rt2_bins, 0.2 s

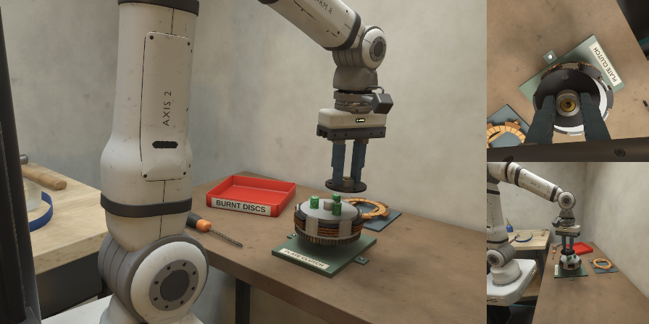R 442 -10 165, 0 1 -100, -94 35 1, 27. Camera -157 -445 384, 61 75 -26, 78 -63 2

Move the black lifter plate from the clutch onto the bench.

0 120 97 117 128 128 128 255
